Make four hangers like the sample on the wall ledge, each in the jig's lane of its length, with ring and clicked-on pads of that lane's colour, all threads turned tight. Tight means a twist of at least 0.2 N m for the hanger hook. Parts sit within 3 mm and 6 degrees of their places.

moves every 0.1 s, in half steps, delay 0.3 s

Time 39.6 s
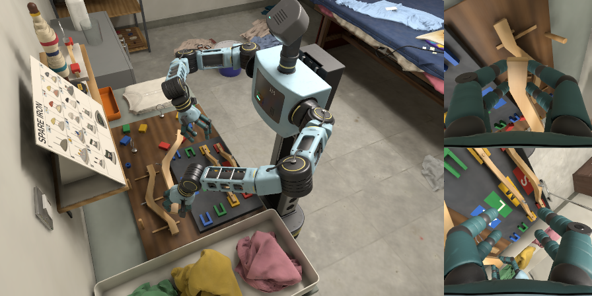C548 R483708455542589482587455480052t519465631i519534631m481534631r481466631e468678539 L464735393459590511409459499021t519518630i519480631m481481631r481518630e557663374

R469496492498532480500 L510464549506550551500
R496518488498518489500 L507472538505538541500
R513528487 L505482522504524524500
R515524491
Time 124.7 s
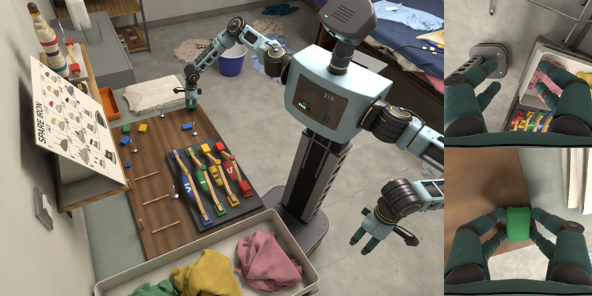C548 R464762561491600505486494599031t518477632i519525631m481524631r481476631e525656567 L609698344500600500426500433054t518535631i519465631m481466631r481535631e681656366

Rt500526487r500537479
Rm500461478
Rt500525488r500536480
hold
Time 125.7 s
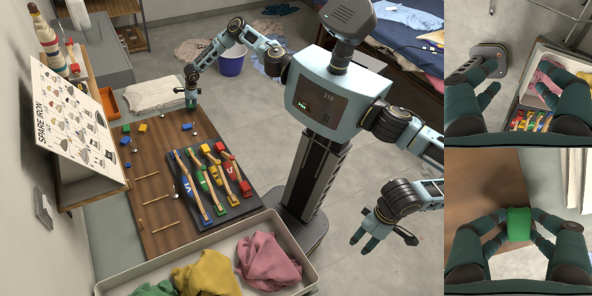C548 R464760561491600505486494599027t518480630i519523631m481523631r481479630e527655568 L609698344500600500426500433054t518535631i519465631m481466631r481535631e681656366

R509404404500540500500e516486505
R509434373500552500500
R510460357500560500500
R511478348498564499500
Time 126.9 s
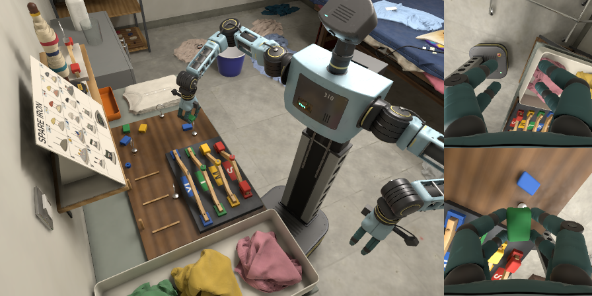C548 R468734506497599510560494579027t518480630i519523631m481522631r481479630e514656559 L609698344500600500426500433054t518535631i519465631m481466631r481535631e681656366

R509558404497540501500
R505572447499524502500
R504566479
R501542498
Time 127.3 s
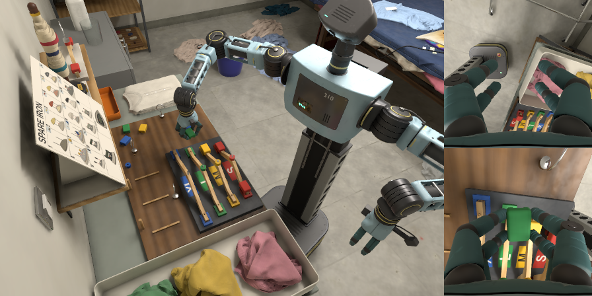C548 R471734480502599511585493552027t518480630i519523631m481522631r481479630e500661542 L609698344500600500426500433054t518535631i519465631m481466631r481535631e682656366

R502520504
hold
R502500501
hold
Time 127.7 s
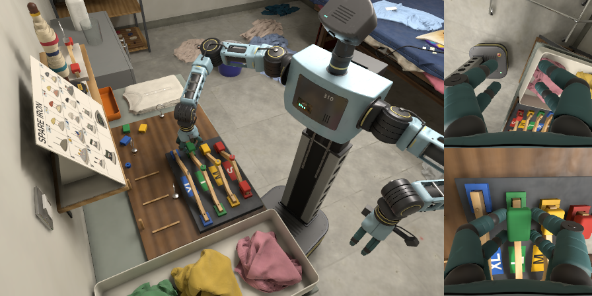C548 R471746473503599510590493542027t518480630i519523631m481522631r481479630e496665534 L609698344500600500426500433054t518535631i519465631m481466631r481535631e682656366

R500500500
R500508500497498498500
R500516500
R500522500497496498500
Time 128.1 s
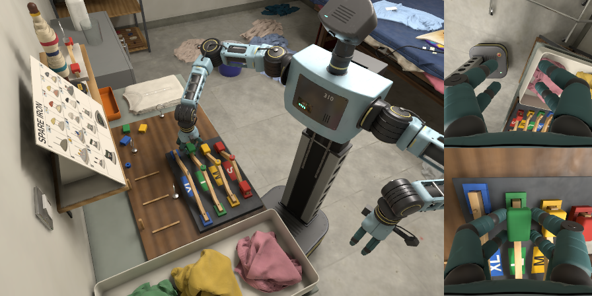C548 R471746473502599510590493542027t518480630i519523631m481522631r481479630e496665534 L609698344500600500426500433054t518535631i519465631m481466631r481535631e682656366

R503522499
R501516503
R500508504
R497504508
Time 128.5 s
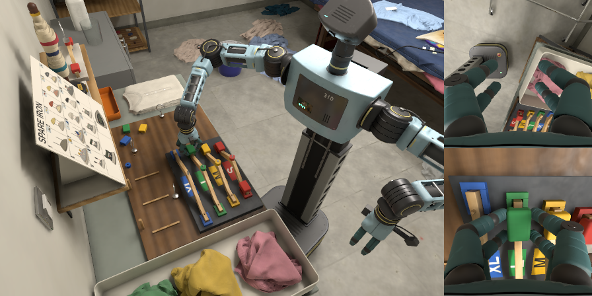C548 R471750472504600509589493544027t518480630i519523631m481522631r481479630e496666534 L609698344500600500426500433054t518535631i519465631m481466631r481535631e682656366

R499502509
R501504503
R504508498
R504514498
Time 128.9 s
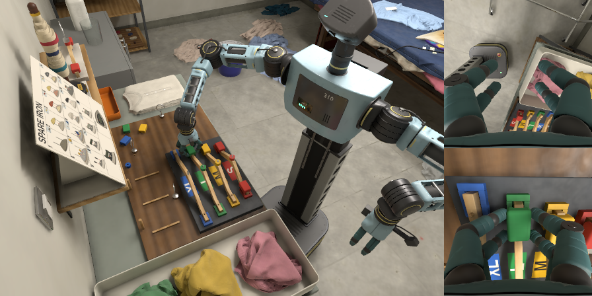C548 R471751473504600508589493544027t518480630i519523631m481522631r481479630e496666534 L609698344500600500426500433054t518535631i519465631m481466631r481535631e682656366

R503520499
R502524501
R502530501
R502530501t500525489i500462480m500462479
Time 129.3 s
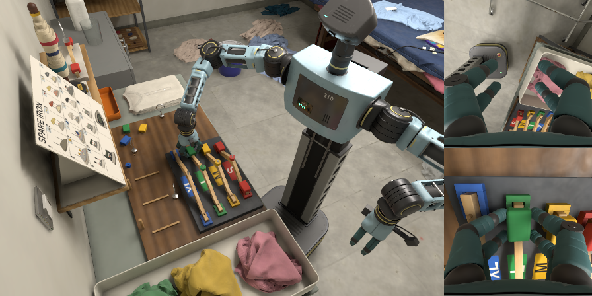C548 R471752473503600508589493544027t518480630i519523631m481522631r481479630e496667533 L609698344500600500426500433054t518535631i519465631m481466631r481535631e682656366

hold
hold
R502518501t500519492i500470486m500470486r500529486
R502508501t500507498i500489497m500489497r500510497
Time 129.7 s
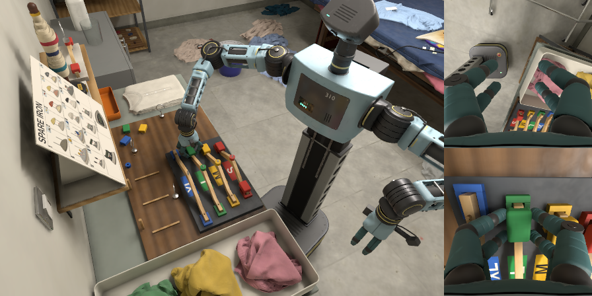C548 R471753473503600508590494544027t518480630i519523630m481522630r481479630e496667532 L610699345500600500426500433054t518535631i519465631m481466631r481535631e681656366

R502502501t500499500i500501500m500501500r500499500
R502494501t500497500i500503500m500503500r500497500
R503476507498502499500t500495500i500504500m500504500r500495500
R504456517498506499500t500493501i500505500m500505500r500493500
R506444554496516502500t500493501m500505500
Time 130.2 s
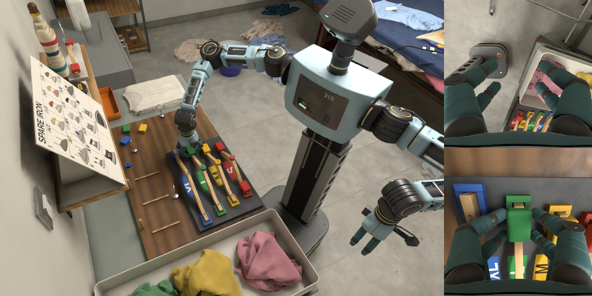C548 R471753473503600509589493544030t518478630i519525631m481524631r481478630e496667533 L609699344500600500426500433054t518535631i519465631m481466631r481535631e681656366

R508446592495526504500t500496501m500503500r500496500
R507450627492536505500r500498501
R507454642492540505500i500500501
R508458645492542505500
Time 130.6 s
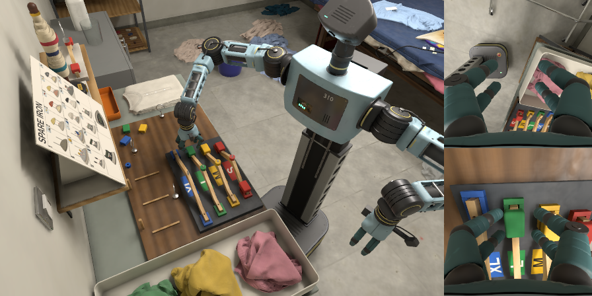C548 R471746478503600507592494539042t518471630i519530631m481529631r481471630e498665538 L609699344500600500426500433054t518535631i519465631m481466631r481535631e682656366

R508466630495538504500
R507488597496528502500
R505508560499518502500
R503516528
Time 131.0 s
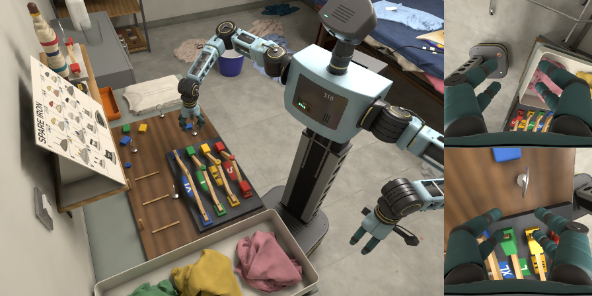C548 R472738502501600501599499516044t518470631i519530631m481530631r481470631e512657557 L609698345500600500426500433054t518535631i519465631m481466631r481535631e682656366

hold
hold
hold
hold
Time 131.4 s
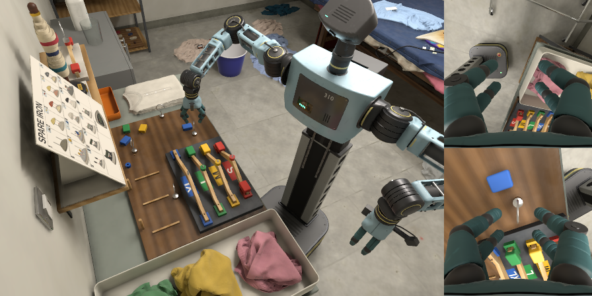C548 R473739512500600500600500506043t518470631i519530631m481530631r481470631e520654564 L609698344500600500426500433054t518535631i519465631m481466631r481535631e681656366

R502522501500504500500t500504501i500494500m500496501r500505500
R502542501500508500500
R502548501t500505501r500505500
R502538501t500506500i500494500m500495500r500505500
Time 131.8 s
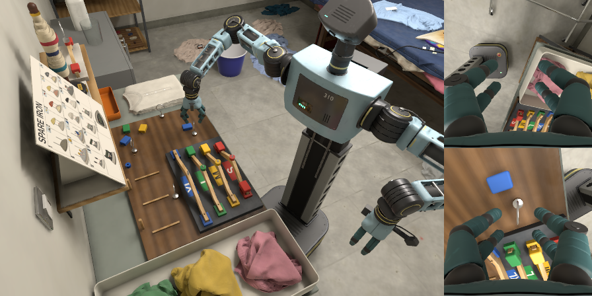C548 R473739512500600500600500506043t518471631i519530631m481530631r481470631e521654564 L609698344500600500426500433054t518535631i519465631m481466631r481535631e681656366

R502520501t500506500i500494500m500494500r500505500
Rt500507500i500494500m500494500r500505500
Rt500506500i500494500m500494500r500505500
Rt500506500i500494500m500494500r500505500
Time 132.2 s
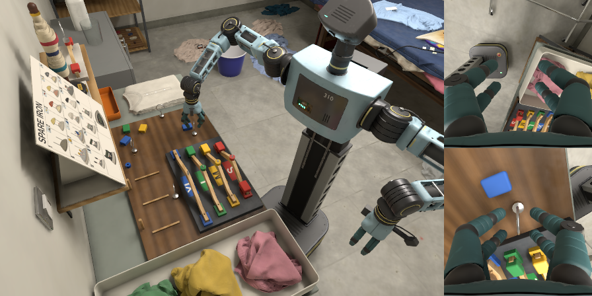C548 R472747512500600500600500502028t518478632i519522631m481524631r481476631e518655562 L609698344500600500426500433054t518535631i519465631m481466631r481535631e681656366

Rt500507500i500494500m500494500r500505500
Rt500506500i500494500m500494500r500505500
Rt500506500i500494500m500494500r500505500
Rt500507500i500494500m500494500r500505500
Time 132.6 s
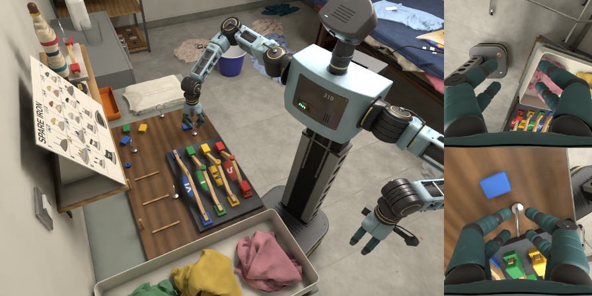C548 R473747512500600500600500502016t518484632i519516631m481518631r481481631e518655562 L609698344500600500426500433054t518535631i519465631m481466631r481535631e682656366

Rt500506500i500494500m500494500r500505500
Rt500505500i500494500m500494500r500505500
Rt500501499i500499499m500494500r500505500
Rr500505500
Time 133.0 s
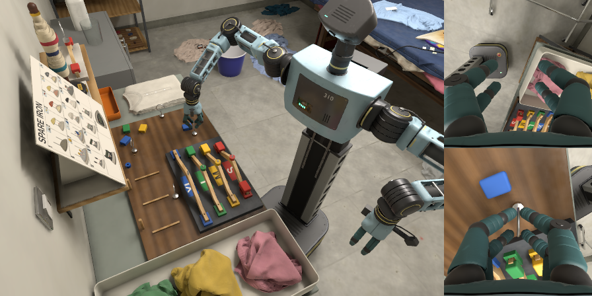C548 R473747512500600500600500502002t518492632i519510632m481511631r481487631e518655562 L609698344500600500426500433054t518535631i519465631m481466631r481535631e681656366

Rt500505498i500495498m500498499r500502499
Rt500506498i500492498m500496498r500503498
Ri500492498r500503498
R502496501m500496498
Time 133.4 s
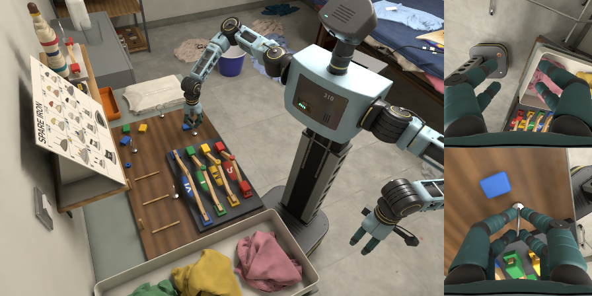C548 R473747512500600500600500502002t518492632i519510632m481508632r481490632e518655562 L609698344500600500426500433054t518535631i519465631m481466631r481535631e681656366

R503478499
R504456493500496500500
R515434469500480500500e511500509
R529422440498462499500
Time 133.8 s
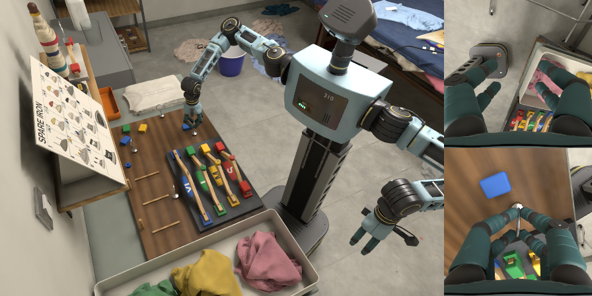C548 R473747512500600500600500502000t518494632i519510632m481507631r481490631e518655562 L609698344500600500426500433054t518535631i519465631m481466631r481535631e681656366

R543426406500442500500
R552436384500428500500
R557444373500420500500
R559448369498418499500
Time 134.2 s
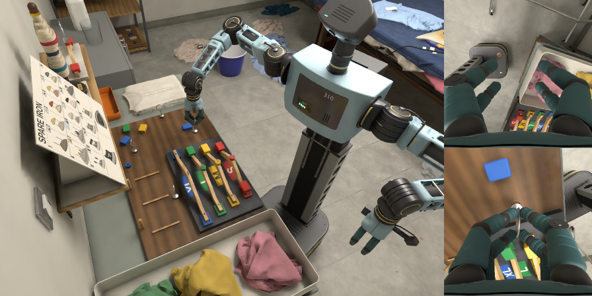C548 R476735505500600500599500516000t518494632i519510632m481507631r481490631e519655563 L609698345500600500426500433054t518535631i519465631m481466631r481535631e682656366

R562448369498418499500
R561448370498418499500
R561448370498418499500
R561448370498418499500e428504389
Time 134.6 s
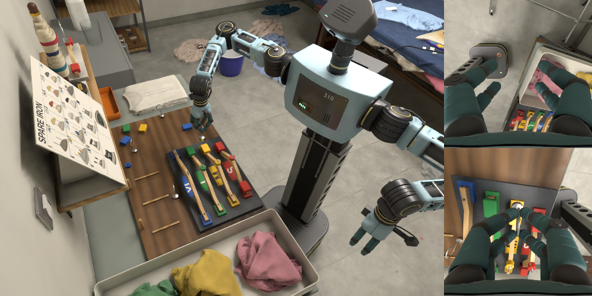C548 R485725483500600500580500560000t518494632i519510632m481507631r481490631e511657556 L609699344500600500426500433054t518535631i519465631m481466631r481535631e681656366

R556450377500422500500e438500381
R551456390499430502500e452496389
R539480420498448499500
R527504451498468499500
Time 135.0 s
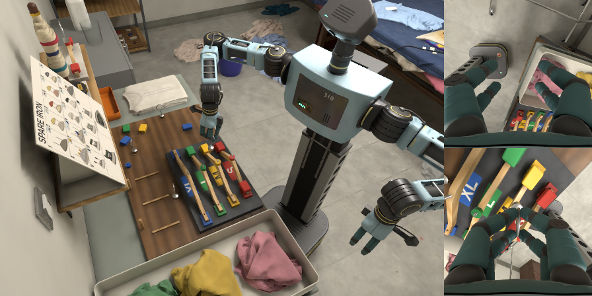C548 R496716460500600500541500591000t518494632i519510632m481507631r481490631e498660539 L609698344500600500426500433054t518535631i519465631m481466631r481535631e682656366

R514514478498484499500
hold
hold
hold
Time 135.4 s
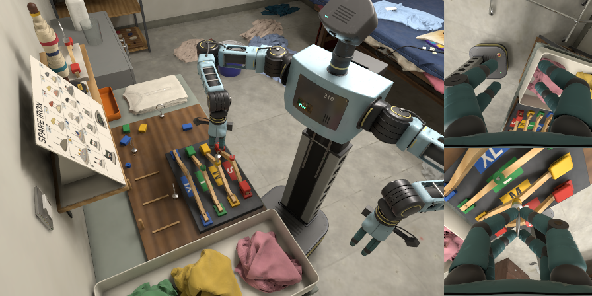C548 R503714446500600500512500599000t518494632i519510632m481507631r481490631e492660523 L609699344500600500426500433054t518535631i519465631m481466631r481535631e682656366

hold
hold
hold
R500500504
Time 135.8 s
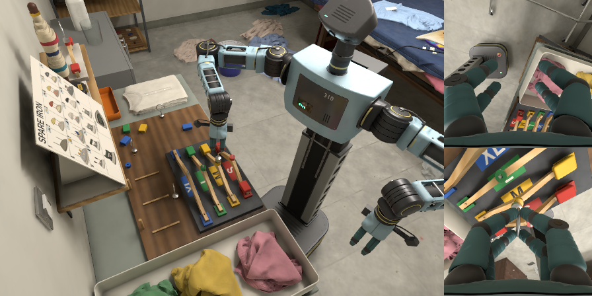C548 R503714446500600500511500599000t518494632i519510632m481507631r481490631e491660522 L609698344500600500426500433054t518535631i519465631m481466631r481535631e682656366

hold
hold
hold
R501498503
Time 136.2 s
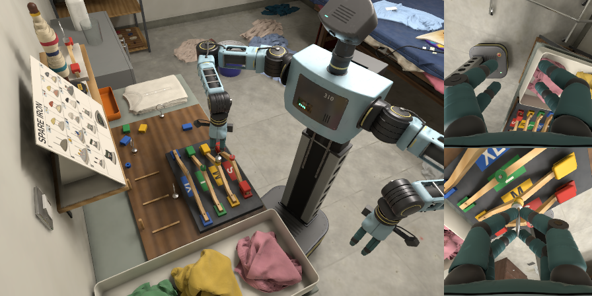C548 R503714446500600500511500599000t518494632i519510632m481507631r481490631e491660522 L609699344500600500426500433054t518535631i519465631m481466631r481535631e682656366

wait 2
R500500504
R500502507
R500504507
R501506506
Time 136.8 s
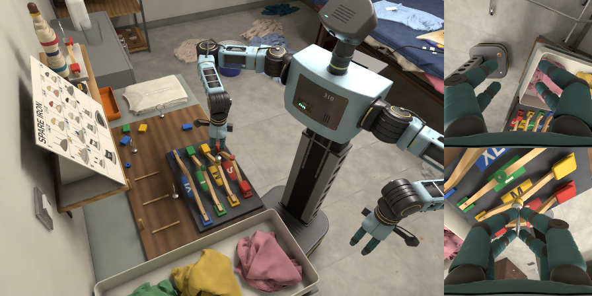C548 R502714446500600500511500599000t518494632i519510632m481507631r481490631e491660522 L609698344500600500426500433054t518535631i519465631m481466631r481535631e682656366

R501508503
R501510503
R501508503
hold
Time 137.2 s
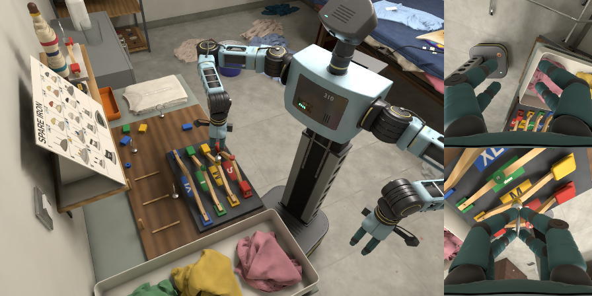C548 R502715447500600500511500599000t518494632i519510632m481507631r481490631e492660523 L609698344500600500426500433054t518535631i519465631m481466631r481535631e682656366

hold
R502500501
hold
hold
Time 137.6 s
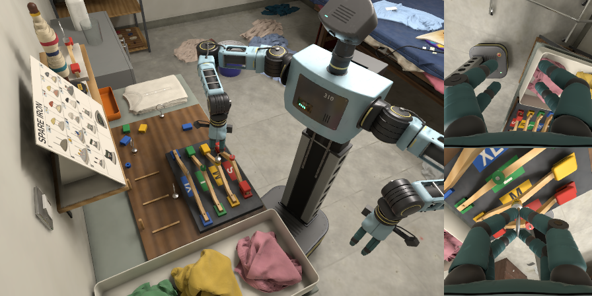C548 R502717447500600500511500599000t518494632i519510632m481507631r481490631e492661523 L609698344500600500426500433054t518535631i519465631m481466631r481535631e682656366

R502502501
R500506500500508500500
R502506501500546500500
R502504501500590500500
R501502503500620500500
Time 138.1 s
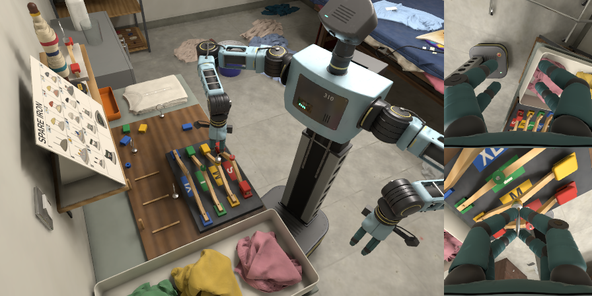C548 R502717447500600500511500599000t518494632i519510632m481507631r481490631e492661523 L609699344500600500426500433054t518535631i519465631m481466631r481535631e682656366

R501500503500632500500
R501500503500634500500e499500497
R501500503500634500500
R501500503500634500500
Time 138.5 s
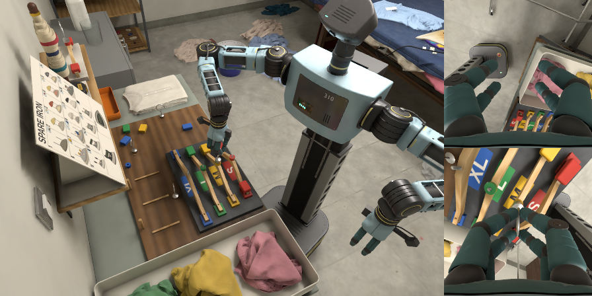C548 R502718446500600500559500581000t518493632i519509632m481507631r481490631e492662522 L609699344500600500426500433054t518535631i519465631m481466631r481535631e682656366

R501500503500634500500
R501500503500636500500
R501500503500636500500e499498502
R501500503498636499500
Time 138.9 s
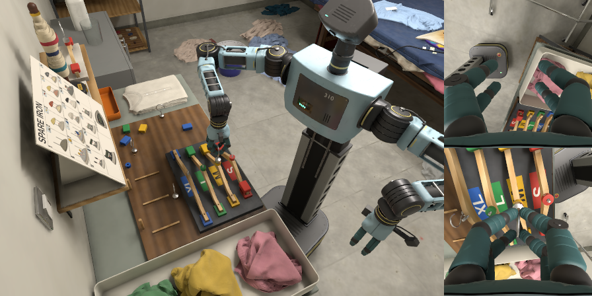C548 R503718446500600500599500512000t518493632i519509632m481508631r481490631e492662522 L609699344500600500426500433054t518535631i519465631m481466631r481535631e682656366

R501500503498628499500
R501500503500590500500
R501500503500546500500
hold
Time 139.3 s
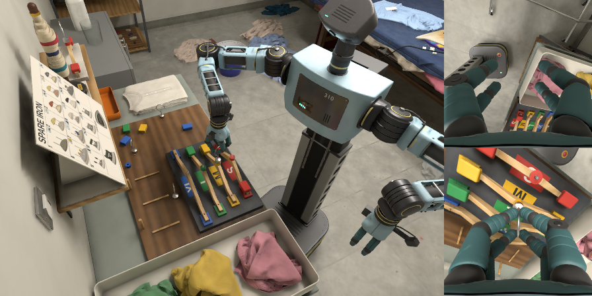C548 R503718446500600500576500436000t518493632i519509632m481508631r481491631e492662522 L609699344500600500426500433054t518535631i519465631m481466631r481535631e682656366

hold
hold
R501492503t500504499i500494498
R501484503500498500500t500501500i500498500m500499500r500501500
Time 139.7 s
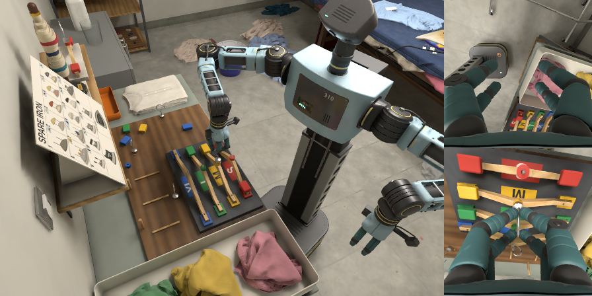C548 R503718446500600500554500416000t518493632i519509632m481508631r481491631e492663522 L609699344500600500426500433054t518535631i519465631m481466631r481535631e682656366

R499470502500486500500t500499500i500501500m500501500r500499500
R499462502499466502500t500497500i500503500m500503500r500497500
R501468503499426502500t500495499i500505499m500506499r500495499
R501484503500390500500t500494499i500504499m500504500r500496500
R501496503500364500500t500496499i500502499r500499500e499492497
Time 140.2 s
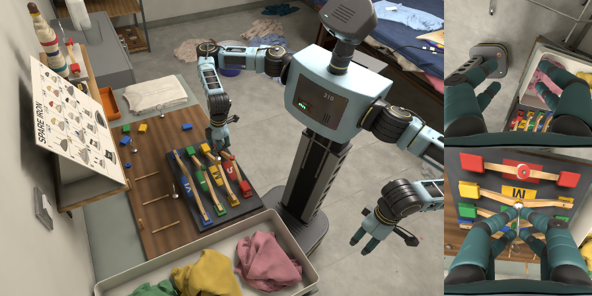C548 R502715446500600500558500419002t518492632i519511633m481508632r481489631e492662522 L609698344500600500426500433054t518535631i519465631m481466631r481535631e682656366

R501500503500356500500t500499499i500500499
R501500503500354500500i500499499
R501500503500354500500
R501498503500352500500
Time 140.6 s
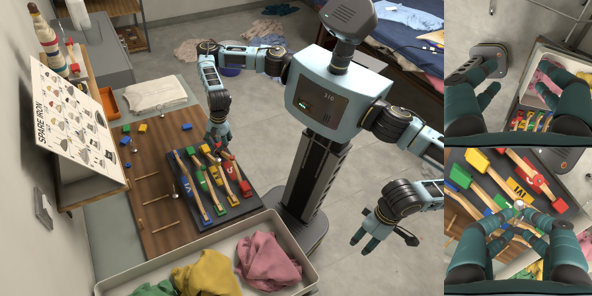C548 R502712446500600500598500482011t518487631i519514632m481513632r481486631e492660522 L609699344500600500426500433054t518535631i519465631m481466631r481535631e682656366

R502498501499352502500
R502498501499352502500
R501500503499354502500e500496500
R501500503500354500500
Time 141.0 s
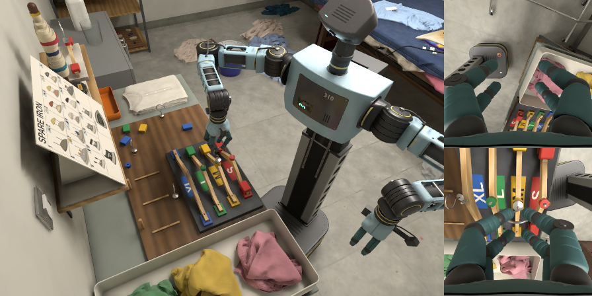C548 R502712446500600500583500556009t518487631i519513631m481513632r481487631e492660522 L609698344500600500426500433054t518535631i519465631m481466631r481535631e682656366

R501498503500354500500
R501498503500352500500
R501498503499352502500
R501500503499354502500e500496500
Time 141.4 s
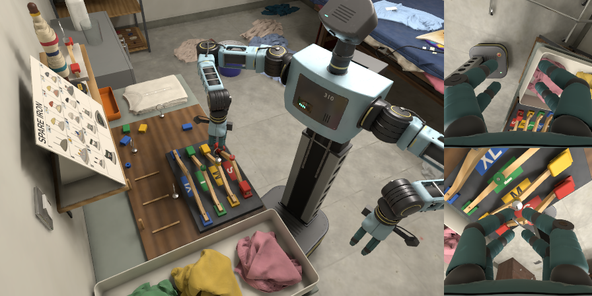C548 R502712446500600500508500600009t518487631i519513631m481513632r481487631e492660522 L609698344500600500426500433054t518535631i519465631m481466631r481535631e682656366

R501500503500354500500
R501502503500354500500
R502508501500352500500
R502518501500352500500
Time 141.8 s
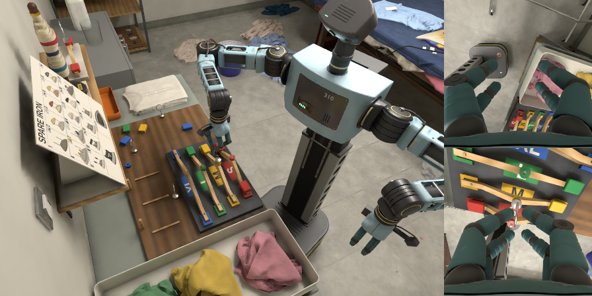C548 R502712446500600500420500560009t518487631i519513631m481513632r481487631e492660522 L609699344500600500426500433054t518535631i519465631m481466631r481535631e682656366

R502524501500370500500
R501522503500452500500
R501516503500546500500e500502500
R501508503500616500500e499498497
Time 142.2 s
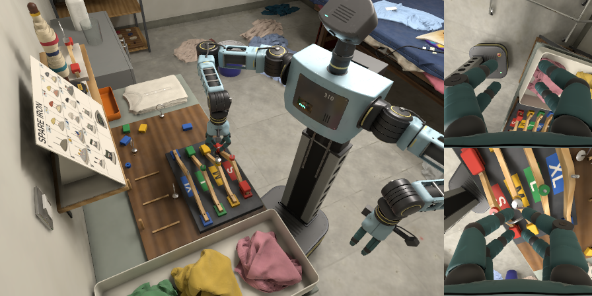C548 R502714446500600500401500487009t518487631i519513631m481513632r481487631e492661522 L609698344500600500426500433054t518535631i519465631m481466631r481535631e682656366

R501502503500642500500e499498497
R501500503500646500500
R501500503500648500500
R501500503499648502500
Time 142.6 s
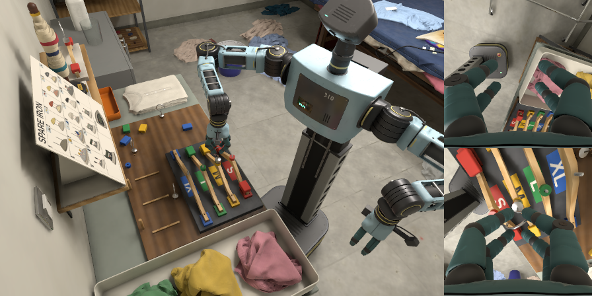C548 R502716446500600500401500512009t518487631i519512631m481513632r481487631e492661522 L609699344500600500426500433054t518535631i519465631m481466631r481535631e682656366

R501500503499648502500
R501500503500648500500e500500500
R501500503500648500500i500501501
R501500503500648500500
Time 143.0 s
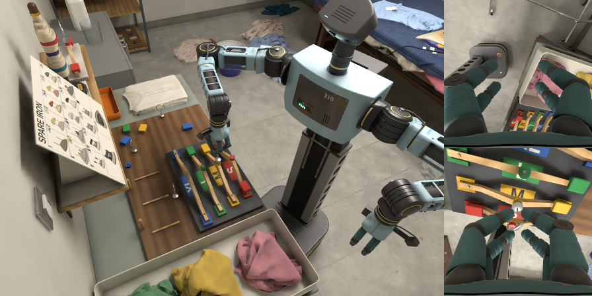C548 R502716446500600500447500585009t518487631i519512631m481513632r481487631e492662522 L609698344500600500426500433054t518535631i519465631m481466631r481535631e682656366

R501500503500648500500r500501500
R501500503500648500500
R501500503500648500500e499498502
R501500503500648500500
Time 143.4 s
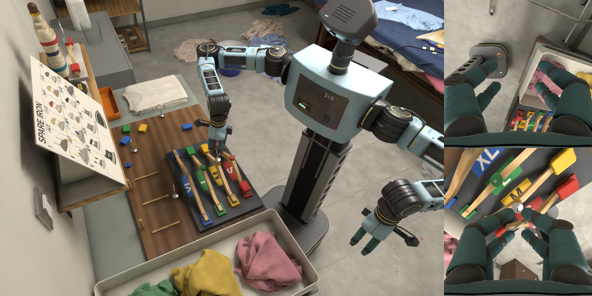C548 R502717446500600500533500594009t518487631i519512631m481513632r481487631e492662522 L609699344500600500426500433054t518535631i519465631m481466631r481535631e682656366

R501498503500632500500
R501494503500548500500i500501500
R500488504500452500500
R501480503500384500500
